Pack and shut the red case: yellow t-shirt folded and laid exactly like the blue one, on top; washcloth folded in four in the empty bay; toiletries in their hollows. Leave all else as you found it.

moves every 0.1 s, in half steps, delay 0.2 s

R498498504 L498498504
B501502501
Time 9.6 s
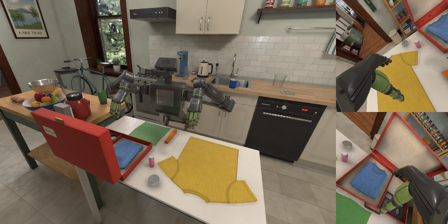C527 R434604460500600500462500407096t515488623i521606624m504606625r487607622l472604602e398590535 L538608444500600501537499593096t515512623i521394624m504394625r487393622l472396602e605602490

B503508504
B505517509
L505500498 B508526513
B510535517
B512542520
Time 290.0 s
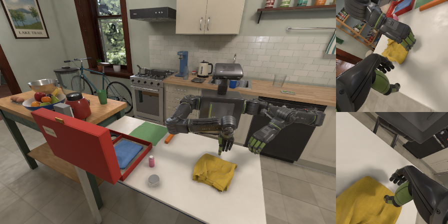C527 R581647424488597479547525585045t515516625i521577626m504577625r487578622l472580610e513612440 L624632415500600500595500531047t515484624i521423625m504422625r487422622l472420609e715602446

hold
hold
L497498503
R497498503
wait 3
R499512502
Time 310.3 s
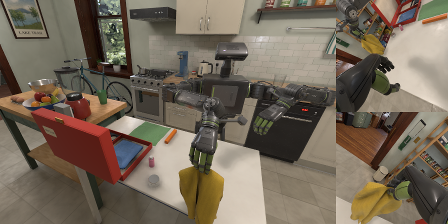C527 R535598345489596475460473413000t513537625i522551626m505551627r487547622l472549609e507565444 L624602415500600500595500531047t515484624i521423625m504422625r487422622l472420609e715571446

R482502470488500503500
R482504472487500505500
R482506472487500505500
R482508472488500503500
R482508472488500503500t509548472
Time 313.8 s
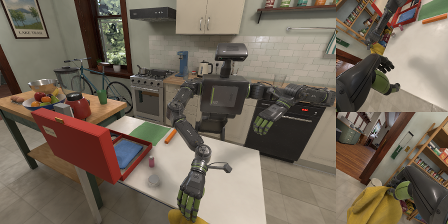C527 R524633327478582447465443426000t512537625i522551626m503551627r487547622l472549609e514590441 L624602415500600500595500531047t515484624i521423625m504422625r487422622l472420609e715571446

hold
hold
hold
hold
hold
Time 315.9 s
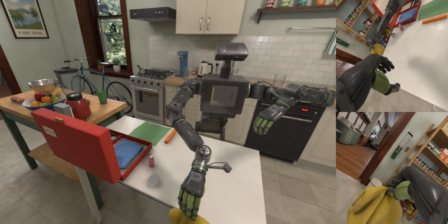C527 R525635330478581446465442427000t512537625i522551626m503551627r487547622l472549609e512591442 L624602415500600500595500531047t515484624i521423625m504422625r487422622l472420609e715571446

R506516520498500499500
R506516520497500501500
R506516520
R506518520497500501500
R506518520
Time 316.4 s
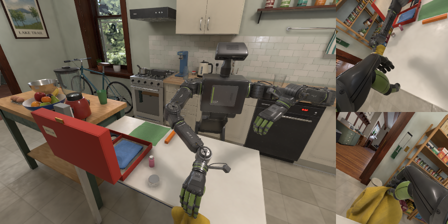C527 R527641335477580445465440428000t512537625i522551626m503551627r487547622l472549609e510594444 L624602415500600500595500531047t515484624i521423625m504422625r487422622l472420609e715571446

R508516521497500501500
R509512524
R510512526
R511510529497500501500
R511508529e494506504
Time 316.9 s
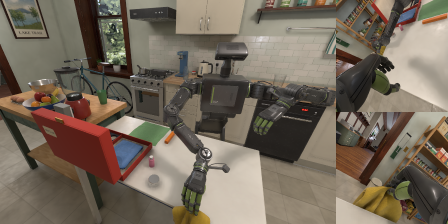C527 R529646340477579443466438429000t512537625i522551626m503551627r487547622l472549609e508597445 L624602415500600500595500531047t515484624i521423625m504422625r487422622l472420609e715571446

R511508529e494502504
R511506529e494504504
R511508531497500501500e493508506
R511510531
R511510529
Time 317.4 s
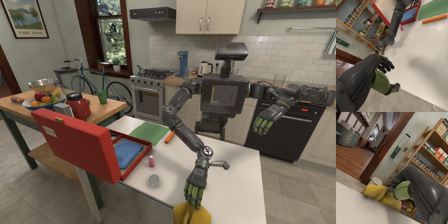C527 R533648347476578442466437430000t512537625i522551626m503551627r487547622l472549609e505598447 L624602415500600500595500531047t515484624i521423625m504422625r487422622l472420609e715571446

R511508529
R511504529
R510500526
R510500526
R510500526
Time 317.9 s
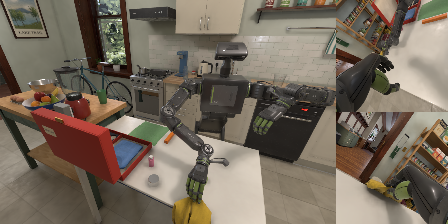C527 R536651355476577441467436430000t512537625i522551626m503551627r487547622l472549609e503601449 L624602415500600500595500531047t515484624i521423625m504422625r487422622l472420609e715571446

R510500526e500500500
R510500526e500500500
R510500526e499502502
R511502529e498506504
R510500526e498506504
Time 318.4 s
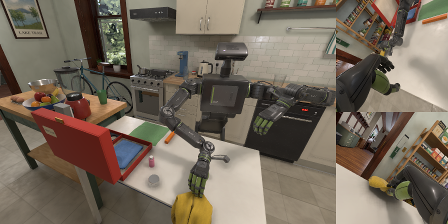C527 R539652361476577441466436431000t512537625i522551626m503551627r487547622l472549609e502601450 L624602415500600500595500531047t515484624i521423625m504422625r487422622l472420609e715571446

R510500526e499506502
R510500526e499504502
R508500526
hold
R501500507
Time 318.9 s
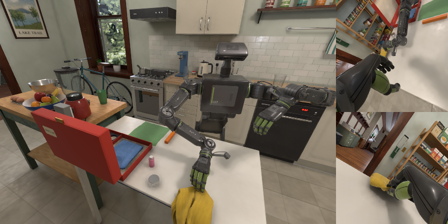C527 R542652368476577441467436431000t512537625i522551626m503551627r487547622l472549609e501603452 L624602415500600500595500531047t515484624i521423625m504422625r487422622l472420609e715571446

hold
hold
hold
hold
hold
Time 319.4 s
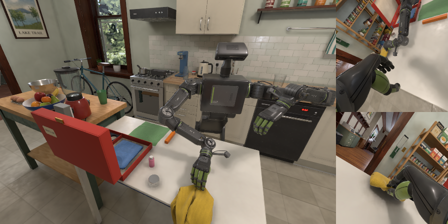C527 R543653370476577441466436431000t512537625i522551626m503551627r487547622l472549609e501603452 L624602415500600500595500531047t515484624i521423625m504422625r487422622l472420609e715571446

R499496502497500501500
hold
hold
hold
hold
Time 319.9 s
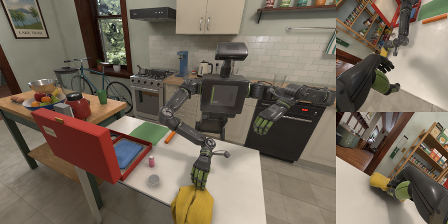C527 R543653370476576440467436431000t512537625i522551626m503551627r487547622l472549609e501603452 L624602415500600500595500531047t515484624i521423625m504422625r487422622l472420609e715571446

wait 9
R504500515503500499500
R510500526
R512500532503500499500
R512500532503500499500
R511500529503502497500e500500500
R511500529503500497500e501498498
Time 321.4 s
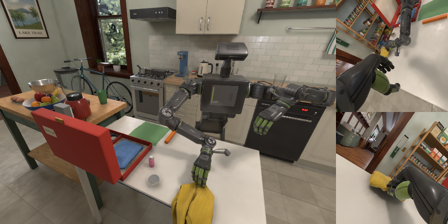C527 R545653374476578442467437430000t512537625i522551626m503551627r487547622l472549609e500604453 L624602415500600500595500531047t515484624i521423625m504422625r487422622l472420609e715571446

R513500530503500499500
R512500532504500500500
R513498530
R511500529503500499500
R513500530503500497500
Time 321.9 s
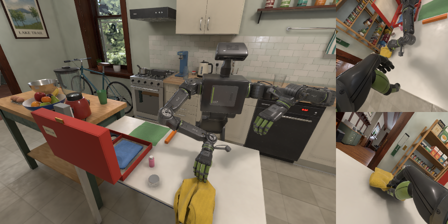C527 R548654382477580444465440428000t512537625i522551626m503551627r487547622l472549609e500605453 L624602415500600500595500531047t515484624i521423625m504422625r487422622l472420609e715571446

R512500532
R511500531503500499500
R511502529504500500500e505502498
R511500529e506500496
R513500530503500499500
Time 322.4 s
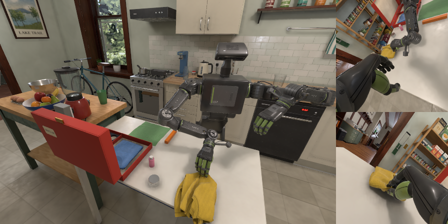C527 R552654390478582446465442426000t512537625i522551626m503551627r487547622l472549609e500607454 L624602415500600500595500531047t515484624i521423625m504422625r487422622l472420609e715571446

R511504529503500497500
R510506526505500498500
R509506524505500498500
R509506524
R508506526503500497500
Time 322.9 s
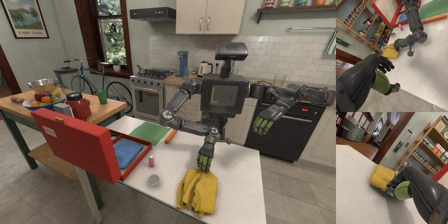C527 R555655397479584449464445424000t512537625i522551626m503551627r487547622l472549609e501608454 L624602415500600500595500531047t515484624i521423625m504422625r487422622l472420609e715571446

R508508526505500498500
R509508524505502498500e508506497
R509506524e506504496
R504502515503500499500
hold
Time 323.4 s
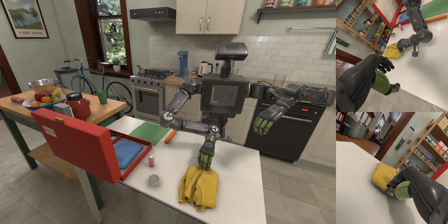C527 R557658403480586453463449422000t512537625i522551626m503551627r487547622l472549609e503611454 L624602415500600500595500531047t515484624i521423625m504422625r487422622l472420609e715571446

hold
R499498502
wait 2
R499500502
hold
R499500502
hold
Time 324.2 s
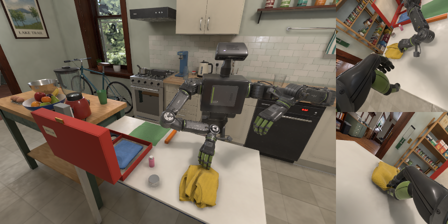C527 R559659405481587454463450422000t512537625i522551626m503551627r487547622l472549609e503611454 L624602415500600500595500531047t515484624i521423625m504422625r487422622l472420609e715571446

hold
R500498500
R502498501 B500500499
R507498499500498500500 B500500496
R510498498500496500500 B500500492
R513498495498496499500 B500500489
R516498494498494499500 B500500487
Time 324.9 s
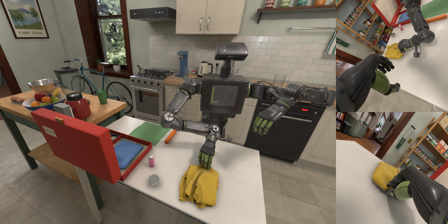C527 R559659405481587454463450421000t512537625i522551626m503551627r487547622l472549609e503612454 L623602415500600500595500531047t515484624i521423625m504422625r487422622l472420609e715571446

R521498492500494500500 B499501485
R526498492500492500500 B499501483
R530498491500492500500 B499501481
R530498491500492500500e518494484 B500500479
R531498489500492500500 B500500478
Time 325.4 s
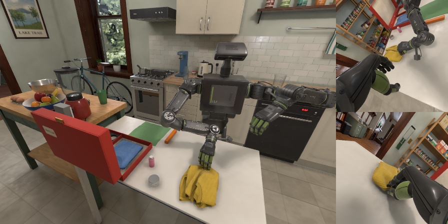C527 R559659405481587454463450422000t512537625i522551626m503551627r487547622l472549609e504612458 L618602414500600500597500526047t515484624i521423625m504422625r487422622l472420609e712571440

R530498487498490499500 B500501478
R532498488500490500500 B499501477
R534496491500490500500 B499501477
R533496490498490499500 B499500478
R529498489498492499500 B500500479
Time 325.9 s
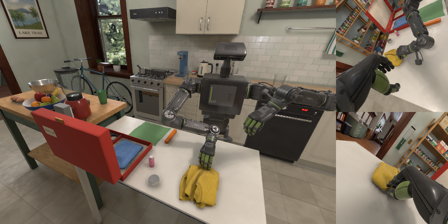C527 R559659404481587454463450421000t512537625i522551626m503551627r487547622l472549609e505612462 L610602413500600500598500517047t515484624i521423625m504422625r487422622l472420609e705571431

R528498490500492500500e517496486 B500501480
R526498492500492500500e515494485 B499501481
R526498492500492500500 B499501483
R521498496500494500500 B500500485
R515496496501496498500 B500500488
